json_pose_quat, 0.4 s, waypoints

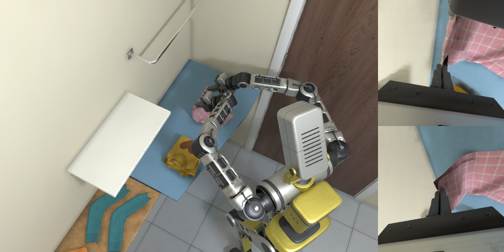R 667 -15 169, 58 47 -66, -62 -27 -74, 2. L 620 89 168, 65 35 -68, -62 -28 -74, 2. Base. Camera -145 624 1554, 43 -27 -86, -53 -85 0
{"right": {"position": [0.667, -0.015, 0.169], "rotation": [0.386, -0.785, 0.463, -0.143], "gripper": 0.002}, "left": {"position": [0.620, 0.089, 0.168], "rotation": [0.351, -0.774, 0.488, -0.198], "gripper": 0.002}, "base": [0.000, 0.000, 0.000]}

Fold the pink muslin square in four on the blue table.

{"right": {"position": [0.672, -0.012, 0.157], "rotation": [0.380, -0.788, 0.463, -0.144], "gripper": 0.000}, "left": {"position": [0.625, 0.091, 0.157], "rotation": [0.350, -0.775, 0.489, -0.197], "gripper": 0.000}}
